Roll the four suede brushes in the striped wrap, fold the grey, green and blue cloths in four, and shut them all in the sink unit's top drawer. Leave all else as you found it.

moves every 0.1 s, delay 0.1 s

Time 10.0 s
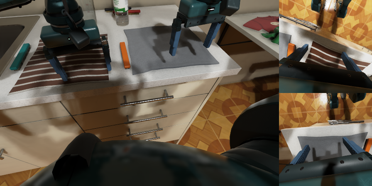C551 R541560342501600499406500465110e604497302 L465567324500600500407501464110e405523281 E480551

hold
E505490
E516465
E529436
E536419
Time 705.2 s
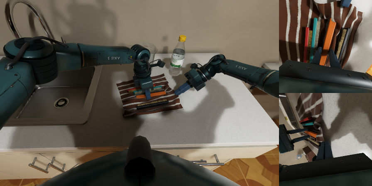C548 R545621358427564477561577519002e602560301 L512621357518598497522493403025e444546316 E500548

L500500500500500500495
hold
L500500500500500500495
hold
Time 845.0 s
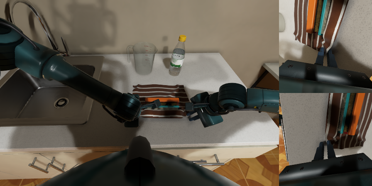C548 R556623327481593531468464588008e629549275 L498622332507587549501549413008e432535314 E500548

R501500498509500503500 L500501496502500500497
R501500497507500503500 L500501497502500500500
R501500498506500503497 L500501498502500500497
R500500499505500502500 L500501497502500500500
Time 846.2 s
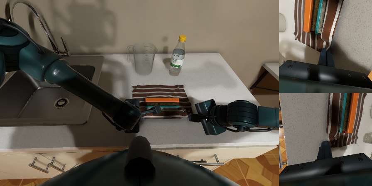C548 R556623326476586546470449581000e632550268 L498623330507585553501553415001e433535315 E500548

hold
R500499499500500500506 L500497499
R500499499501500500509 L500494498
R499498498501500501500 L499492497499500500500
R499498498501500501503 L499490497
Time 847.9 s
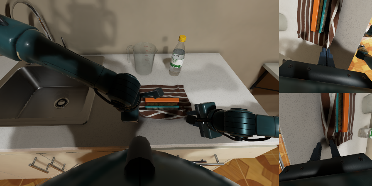C548 R554621326481581556483441579028e631553269 L498607325507592538500538407001e427523312 E500548

hold
hold
R500500502501499500500
R499501504502498501497
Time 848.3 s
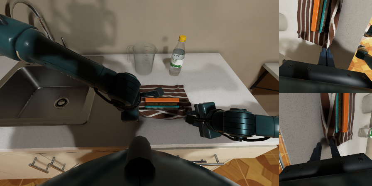C548 R554621326481580556483441579028e631553269 L498607325507592538500538407001e427523312 E500548

R498502505502497501500
R498501506502498500500
R498500506501499500500
R498500506
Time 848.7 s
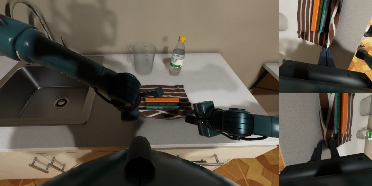C548 R553621329478579558481439577025e631553270 L498607325507592538500538407001e427523312 E500548

R498500506
R498500507
R499500507
R499500505
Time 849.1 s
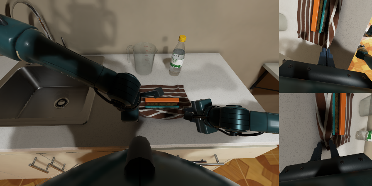C548 R552621331478579558481439577025e630554272 L498607325507592538500538407001e427523312 E500548

R499500504
R499500503
R500500502
hold
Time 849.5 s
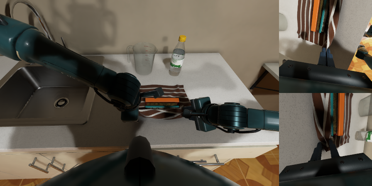C548 R552621333478579558481439577025e629554272 L498607325507592538500538407001e427523312 E500548

R500500500
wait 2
R500499500500500500494
hold
R501498500500500500494
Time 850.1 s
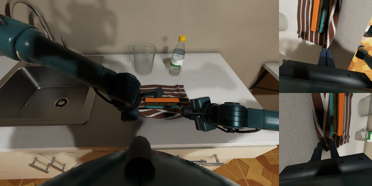C548 R552621333478579558481439577019e629554272 L498607325507592538500538407001e427523312 E500548

hold
R500498500500500500496
hold
R500499500
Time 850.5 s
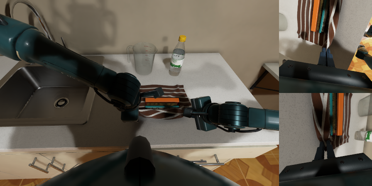C548 R552620333478579558481439577009e629553272 L498607325507592538500538407001e427523312 E500548

R500499500500500500497
hold
R500500500500500500497
hold
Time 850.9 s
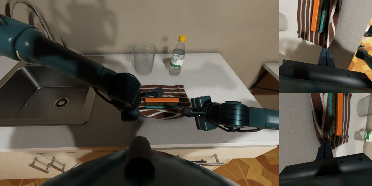C548 R552620333478579558481439577002e629553272 L498607325507592538500538407001e427523312 E500548

hold
hold
hold
R500500501500500500504
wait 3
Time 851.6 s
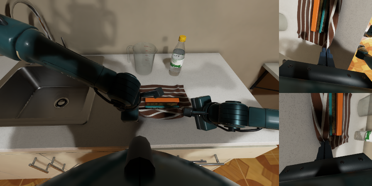C548 R552620333478579558481439577002e629553272 L498607325507592538500538407001e427523312 E500548

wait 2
R501497498498501500500 L500499501499500500500
R501493497496503499500
R502490497494504499500 L500498502498500500500
R502489496493505499500 L501498502
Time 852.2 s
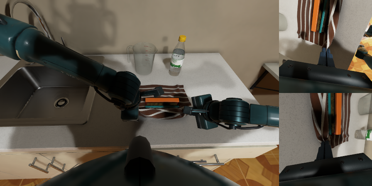C548 R552618332481582554483443581002e629552273 L497606326507593536500536407001e427523312 E500548

R503488495492505499500 L501497503498500500500
R502488495491505498500e499488508 L501497503497500500500
R502488497491505498500 L501497504497500499500
R502488499491505499500 L501498504496500499500
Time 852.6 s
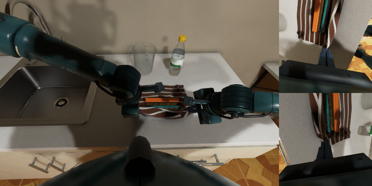C548 R554612330487589544488454588002e628547276 L498605327507594533500533406001e426522311 E500548

R502488500489505500500 L501498505495500500500
R502487501487505500500 L501497506494500500500
R501487501487505500500 L500497507493500500500
R500488501488505500500 L500498507493500499500e498499499
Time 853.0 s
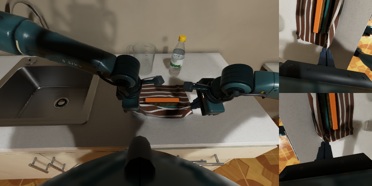C548 R554606330490596526496473596002e626544280 L498604330508597523500523403001e425523311 E500548

R501490501490504500500 L501498506494500499500
R501492501492503500500 L501497504496500499500
hold
R500499500 L500500501499500500500
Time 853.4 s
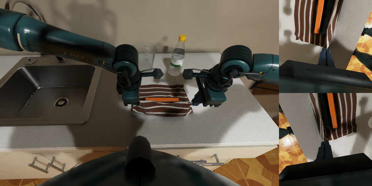C548 R555603330491598517500482598002e624542283 L498603332509598518500518402001e424523311 E500548

L500500500
hold
hold
hold
R500498502499500500500 L500499502499500500500
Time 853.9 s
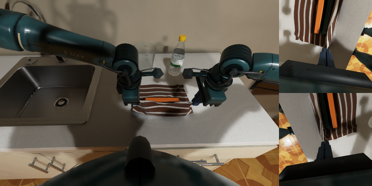C548 R555603330492598518500482598002e624542283 L498603332509598517500517402001e425523311 E500548

R500497503497500500500 L500497503498500500500
R500495504497500500500 L499495504497500500500
R501495505497500500500 L499495505497500500500
R501495506496500501500 L499495505496500500500
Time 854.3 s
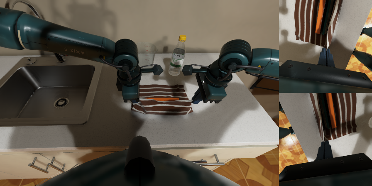C548 R555601332492599514500486599002e623541285 L498601334509599514500514401001e424523311 E500548

R501495506496500501500 L499496506496500500500
R501496507497500500500 L499496507497500500500
R500497507497500500500 L500497507497500499500
R500497507497500501500 L500497507496500499500
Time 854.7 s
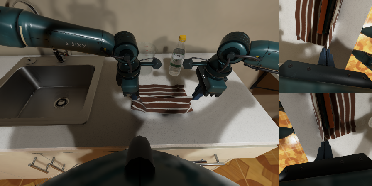C548 R555599335491599508500492600002e622541287 L498599336509599508500508400001e424524311 E500548

R500498507497500501500 L500498507497500499500
R500498506497500501500 L501498506497500499500
R500499505498500500500 L500499505
R500499503499500500500 L500499502499500500500
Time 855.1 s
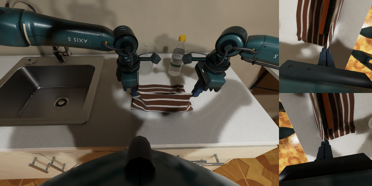C548 R555598338490599504500496600002e620541289 L498598339511599504500504400001e424525311 E500548

hold
L500500500
hold
hold
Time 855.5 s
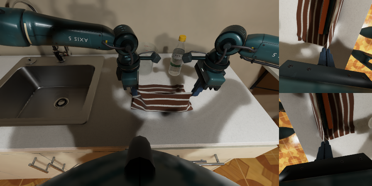C548 R555598338490599504500496600002e620541289 L498598339511599504500504400001e424525312 E500548

hold
hold
hold
hold
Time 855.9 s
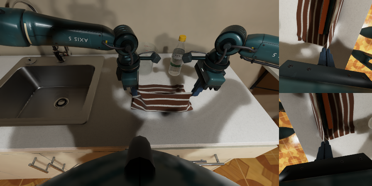C548 R555598338490599504500496600002e620541289 L498598339511599504500504400001e424525312 E500548

hold
hold
hold
hold
hold
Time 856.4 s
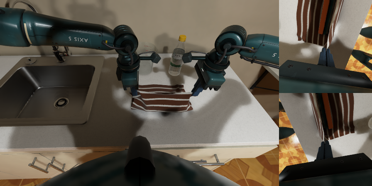C548 R555598338490599504500496600002e620541289 L498598339511599504500504400001e424525312 E500548

hold
hold
hold
hold
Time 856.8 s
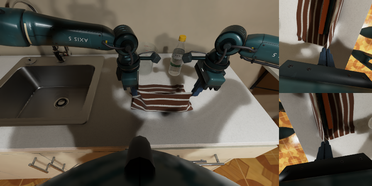C548 R555598338490599504500496600002e620541289 L498598339511599504500504400001e424525312 E500548

hold
hold
hold
hold
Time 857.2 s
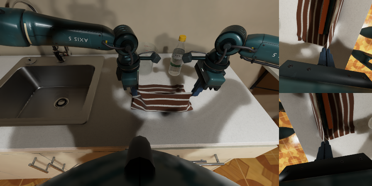C548 R555598338490599504500496600002e620541289 L498598339511599504500504400001e424525312 E500548

hold
hold
hold
hold
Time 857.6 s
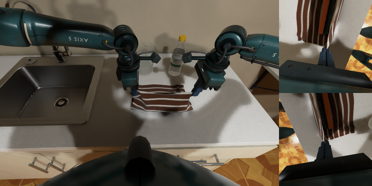C548 R555598338490599504500496600002e620541289 L498598339511599504500504400001e424525312 E500548

hold
hold
hold
hold
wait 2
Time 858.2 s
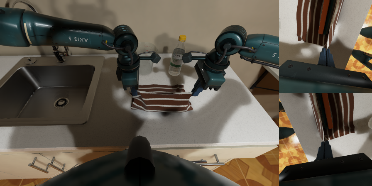C548 R555598338490599504500496600002e620541289 L498598339511599504500504400001e424525312 E500548

hold
hold
hold
hold
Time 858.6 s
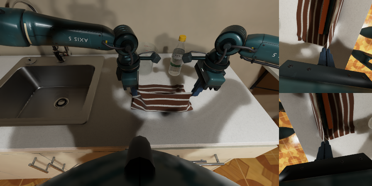C548 R555598338490599504500496600002e620541289 L498598339511599504500504400001e424525312 E500548

hold
hold
hold
hold
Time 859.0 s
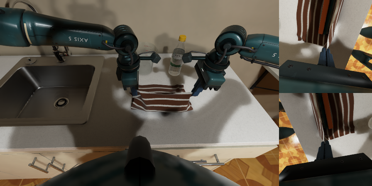C548 R555598338490599504500496600002e620541289 L498598339511599504500504400001e424525312 E500548

hold
hold
hold
hold
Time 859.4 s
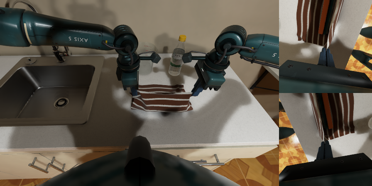C548 R555598338490599504500496600002e620541289 L498598339511599504500504400001e424525312 E500548

hold
hold
hold
hold
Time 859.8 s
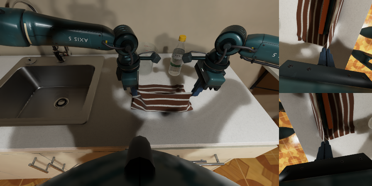C548 R555598338490599504500496600002e620541289 L498598339511599504500504400001e424525312 E500548

R500500501498500500500 L500500502499500500500
R500500503497500501500 L500500504497500500500
R500500505497500501500 L500500505496500500500
R500500506496500500500 L500499505496500499500
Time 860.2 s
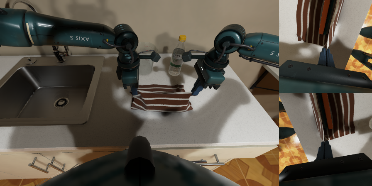C548 R555598339489599499500501600002e619541290 L498598341511599500500499400001e425526312 E500548

R500500507495500500500 L501499506496500499500
R500499507495500501500 L500500507495500499500
R500500507496500501500 L500500507495500500500
R500500506496500501500 L500500507495500500500
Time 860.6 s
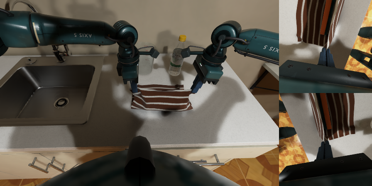C548 R555598342488599493500507600002e616541293 L498598344512599493501493400001e427528313 E500548

R500500506495500500500 L501500506495500499500
R500500507495500500500 L500500506495500499500
R500501507495500501500 L500500507496500499500
R500501507495501501500 L501501507495500499500
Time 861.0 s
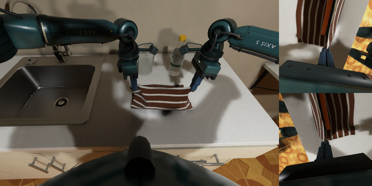C548 R555598346487598485500516599002e612542297 L498598347513598485500485401001e429531314 E500548

R500502507495500501500 L500502507495500499500
R500502507495500501500 L500502507495500499500
R500502507495500501500 L500501507495500499500
R500501506496500501500 L500501506496499499500
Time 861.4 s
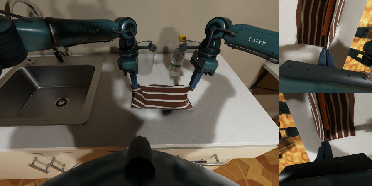C548 R555599348485596478499522597002e608543300 L498599350515596478500478402001e433534315 E500548

R501501504497501501500 L500502505497499499500
R500501503498501501500 L500501503498500499500
R500500502 L500500501
R500500501499500500500 L500500501499500500500
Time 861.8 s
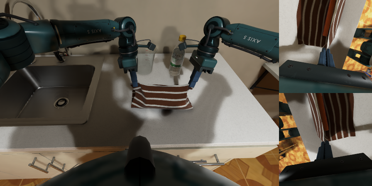C548 R555599350484595475500526597002e606543301 L498599351516596475500475403001e434535315 E500548

hold
hold
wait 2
R500500501 L500500501
R500500503 L500500502499500500500
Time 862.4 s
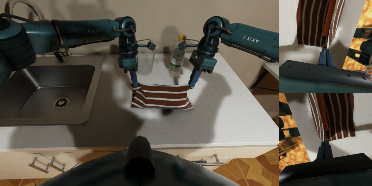C548 R555599350484595474500526597002e606543302 L498599351516595475500474403001e435536315 E500548

R500500504499500500500 L500501503
R500499504498500501500 L500501503499500499500
R500499504 L500500504498500499500
R500500505499500501500 L500500504
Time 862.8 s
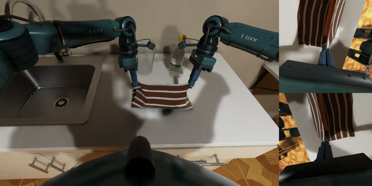C548 R555599352483595472500528596002e604543303 L498599353517595473500473404001e437537315 E500548

R500500505498500501500 L500500504499500500500
R500500505 L500500505498499499500
R500499506498500500500 L500500505
R500499506498501501500 L500501504498500499500
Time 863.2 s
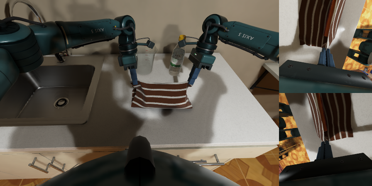C548 R555599354482594470500531595002e601544305 L498599355518594470501470405001e439538316 E500548

R500500505 L500501504
R501500503499500500500 L500500503
R500500503499500500500 L501500502499500500500
R500500503 L500500502
